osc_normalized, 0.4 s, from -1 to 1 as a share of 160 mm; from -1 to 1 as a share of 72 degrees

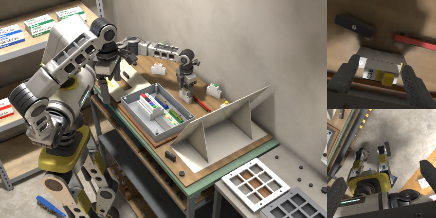R 298 -167 533, 0 0 -100, 0 -100 0, 110. L 452 435 70, -1 0 -100, 71 -71 0, 64. Base. Camera 664 -1083 1281, -16 74 -66, 98 19 -3

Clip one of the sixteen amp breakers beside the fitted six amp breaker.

[0.000, 0.000, 0.000, 0.000, 0.000, 0.000, -1.00, 0.000, 0.000, 0.000, 0.000, 0.000, 0.000, 0.09, 0.000, 0.000, 0.000]
